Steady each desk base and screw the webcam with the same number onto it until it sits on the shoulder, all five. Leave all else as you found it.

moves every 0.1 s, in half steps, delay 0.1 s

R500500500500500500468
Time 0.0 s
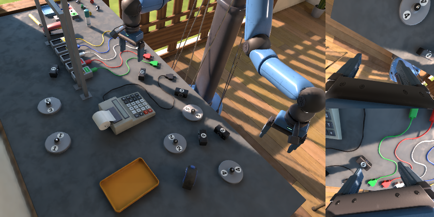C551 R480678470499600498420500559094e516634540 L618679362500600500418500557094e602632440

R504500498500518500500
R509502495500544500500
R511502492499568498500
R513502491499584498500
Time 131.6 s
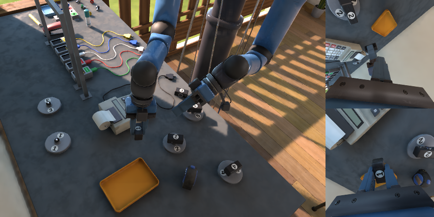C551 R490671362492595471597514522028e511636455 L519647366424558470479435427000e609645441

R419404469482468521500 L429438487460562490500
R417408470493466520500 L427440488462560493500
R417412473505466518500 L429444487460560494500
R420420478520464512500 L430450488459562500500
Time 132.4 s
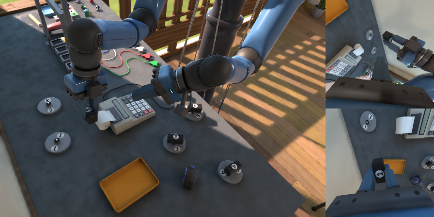C551 R456637353495599486568514572028e490608429 L488625361417554513448416516000e583627410

R460460494524480494500 L461472496481528506500
R470464496518486495500 L473478497487518505500
R477470499510492497500 L480482497493512504500
R487482498504496498500 L490490499
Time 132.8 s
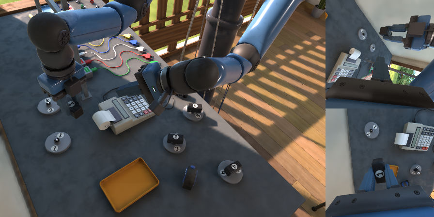C551 R448629352500600500559500581028e483590422 L480619360418553521456417534000e577619404

hold
hold
hold
hold
hold
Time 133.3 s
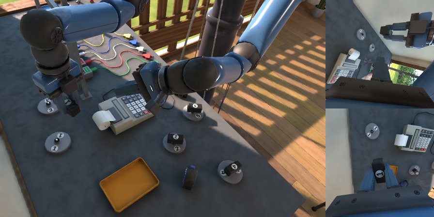C551 R448629351500600500559500581028e483589421 L480619360418553521456417533000e576619404

B502504495
B507510487
B512517478
B516524471
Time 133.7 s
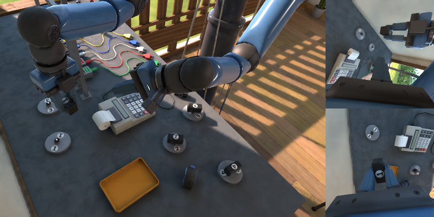C551 R445629353500600499562500578028e483589421 L477619360418553524457417535000e576619400

B520530463
B524534457
B526536453
B528538450
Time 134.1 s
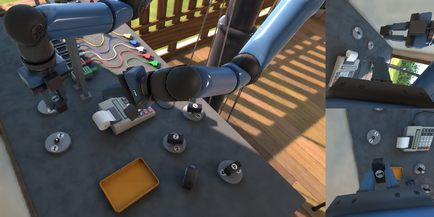C551 R438629355500600500572500570028e483589418 L471619357422552534462417540000e572619385

B529540448
B528540448
R500500500 B527537451
B525534455
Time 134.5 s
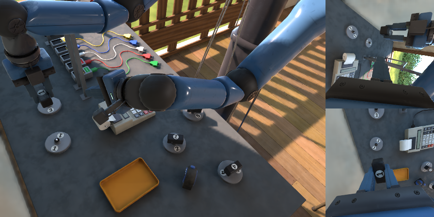C551 R427629360500600500582500558028e482589415 L460620357429553546469417546000e565619368

B522531460
B518526467
B514520475
B509514483
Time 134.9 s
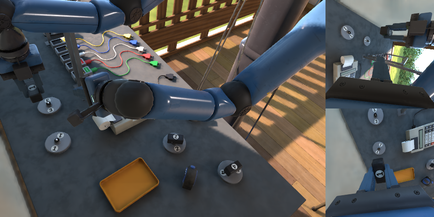C551 R421630363500600500587500549028e482589413 L454620357434552554474417549000e559619358

B504507491
hold
hold
hold
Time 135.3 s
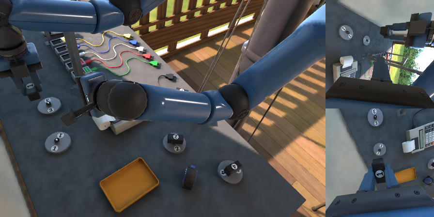C551 R421629365500600500588500547028e482589413 L453619358435553555474417549000e559619356

hold
hold
hold
R502502499 L502502499
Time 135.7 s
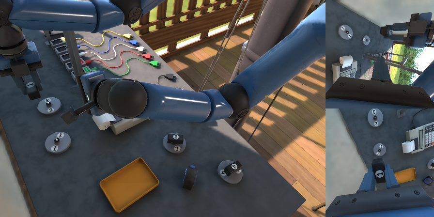C551 R420630364500600500588500547028e482589413 L453620358435553555474417549000e559619356

R501510502e500512500 L501510502e500512500
R501520502e500524500 L502520504e500524500
R499530503e500534500 L501530502e500534500
R500538500e500538500 L500540500e500538500
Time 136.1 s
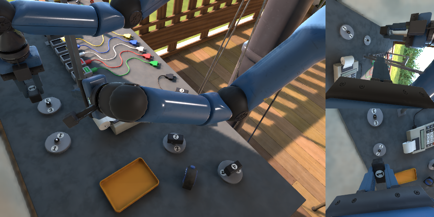C551 R421634365500600500588500547028e482594413 L453624358435553555474417549000e559624356

R500548500e501542502 L499550498e503542501
R501546497e500542500 L499546498e501540502
R500542500e500542500 L500542500e500542500
R501540502e500542500 L501542502e500542500
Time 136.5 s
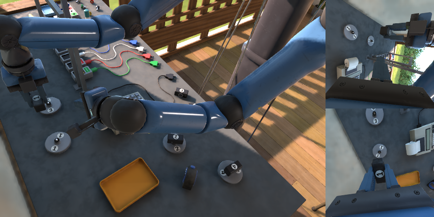C551 R420646364500600500588500547028e482603413 L453636358435553555474417549000e559633356

R501538502e500542500 L501540502e500542500
R501540502e500542500 L501540502e500542500
R500538500e500540500 L501538502e500540500
R502540499e500540500 L502540499e500540500
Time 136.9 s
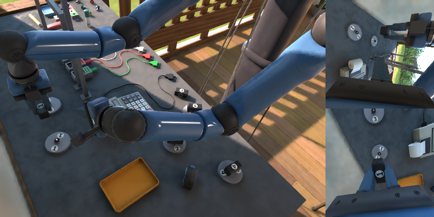C551 R420654365500600500588500547028e482613413 L453644358435553555474417549000e559643356

R502536499e500540500 L502538499e500540500
R501538502e500540500 L500538500e500540500
R501538502e500540500 L501538502e500540500
R500540500e500540500 L501540502e500540500
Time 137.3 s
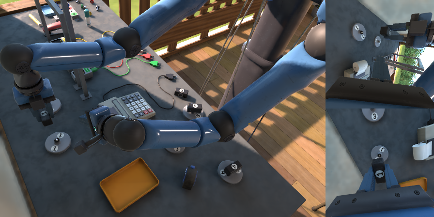C551 R421663365500600500588500547028e482622413 L453653358435553555474417549000e559652356

R500538500e500540500 L500538500e500540500
R500538500e500540500 L500538500e500540500
R500538500e500540500 L502540499e500540500
R502538499e500540500 L503540501e500540500
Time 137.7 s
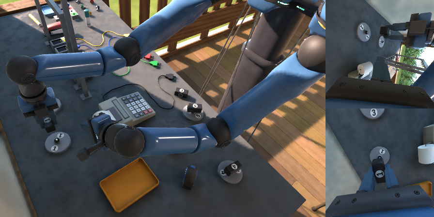C551 R420672364500600500588500547028e482631413 L453662358435553555474417549000e559661356

R503536501e500540500 L501538502e500540500
R501536502e500540500 L500536500e500538500
R500532500e500536500 L500532500e497536499
R500522500e499530498 L500522500e497532499
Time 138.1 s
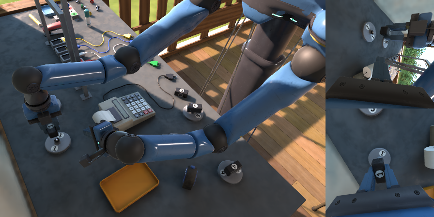C551 R420681364500600500588500547028e482640413 L453671358435553555474417549000e559670356

R500510500e499518498 L501510502e497518499
hold
hold
hold
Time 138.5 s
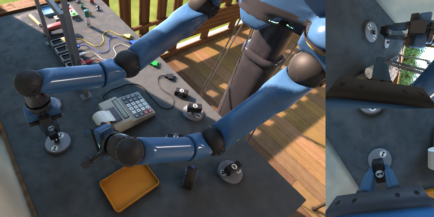C551 R420682364500600500588500547028e482642413 L453672358435553555474417549000e558672356

L502502499
hold
R500504500 L492506507
R502508499 L479514520502498499500
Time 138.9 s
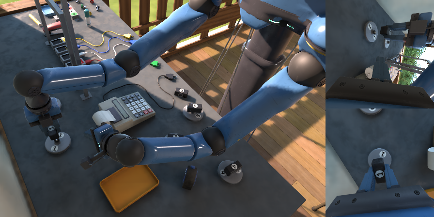C551 R420682364500600500588500547028e482642413 L452673359435553555474417549000e558672356

R502514499 L465526535503496496500
R500516500 L452536545504494495500
R500516500 L448544547506492494500
R499516498 L449552544508490493500
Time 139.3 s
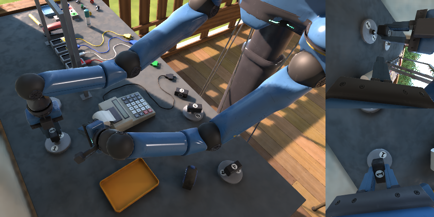C551 R420686364500600500588500547028e482643413 L442680368435553554469416545000e554669361

R502514499 L454552537510490492500
R502510499 L461538524510490492500
R500510500 L466526512508492493500
R500510500 L471518505508492493500
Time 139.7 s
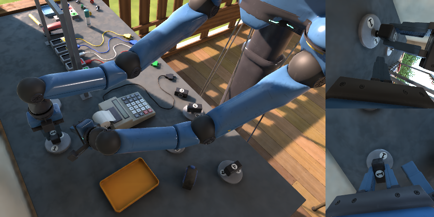C551 R420689364500600500588500547028e482643413 L433690374434553553462415537000e549664363

L479512503507494496500
R501502502 L491506500504496498500
hold
hold
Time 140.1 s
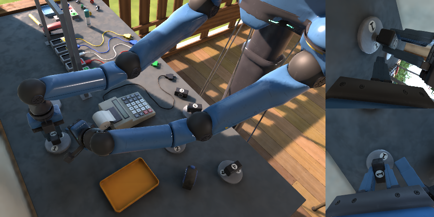C551 R420690364500600500588500547028e482644413 L430691374434553553459415533000e546661363

hold
hold
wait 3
L497512499
R501500502 L496522497500502500500
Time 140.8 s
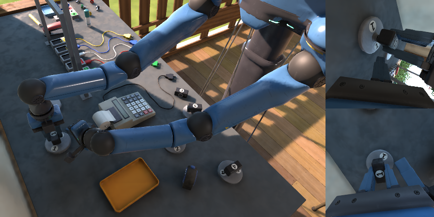C551 R420690364500600500588500547028e482644413 L430692374434553553459415533000e546661363

R500504500 L496522497
R500504500 L496514497
R500502500 L500508500
R501504502 L502506499
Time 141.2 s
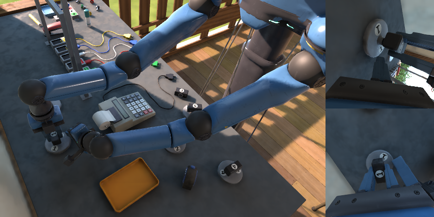C551 R420691364500600500588500547028e482644413 L429696373434553554459415533000e545659363

R501504502 L502506499
R500504500 L500506500
R500504500 L501506502
R500504500 L501510502
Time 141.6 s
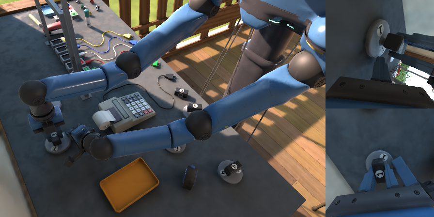C551 R420692364500600500588500547029e483644413 L429697373434553553459415533000e545659363

hold
hold
R501502502500548500500 L501516502
R501502502500596500500 L501522502
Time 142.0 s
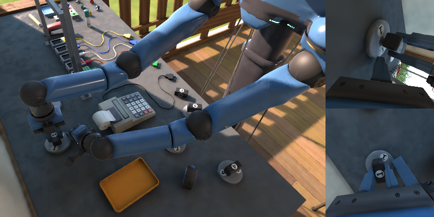C551 R420692364500600500591500543028e483644413 L429697373433552553460415533000e545659363

R501502502499610498500
R501502502499612498500
R501502502501614497500
R501502502501614497500
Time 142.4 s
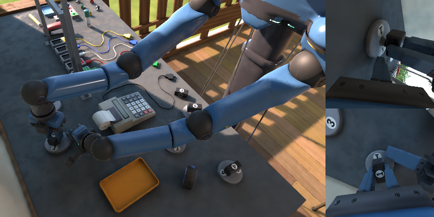C551 R421692364499600499592500461028e483645414 L429697373433551554461414533000e545659363

R501502502501612497500
R501502502501612497500
R501502502501614497500
R501502502503614496500
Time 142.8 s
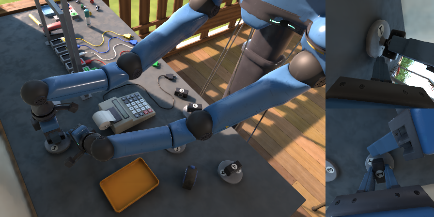C551 R421692364499600499530499405028e483646414 L429697373433551554461414533000e545659363

R501502502503612496500
R501502502502612499500
R501502502502614499500
R501502502501614497500
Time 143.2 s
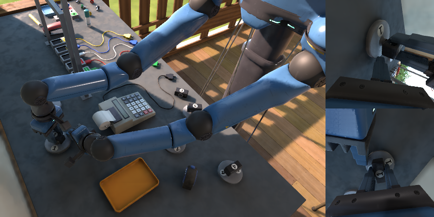C551 R421692364499600499438498422028e483646414 L429697373433551554461414533000e545659363

R499502503501612497500
R499500503503612496500
R501500502503614496500
R501500502502614499500
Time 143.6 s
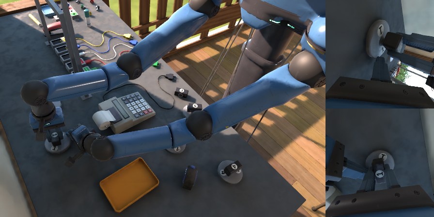C551 R421692364499600499401499485028e483645413 L429697373433551554461414533000e545659363

R501500502501614497500
R499500503501606497500
R501500502503564496500
R501500502503522496500
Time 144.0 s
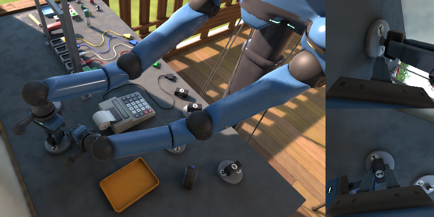C551 R420692364499600499420500560028e483645413 L429697373433551554461414533000e545659363

hold
hold
R497502499500500500500 L501522502
hold
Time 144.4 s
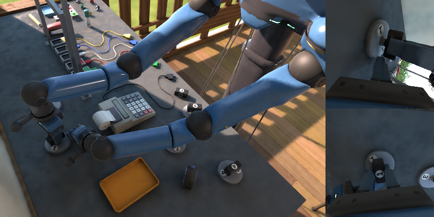C551 R420692364499600499423500563028e483645413 L429697373433551554461414533000e545659363

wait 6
R497502499500500500526
hold
hold
hold
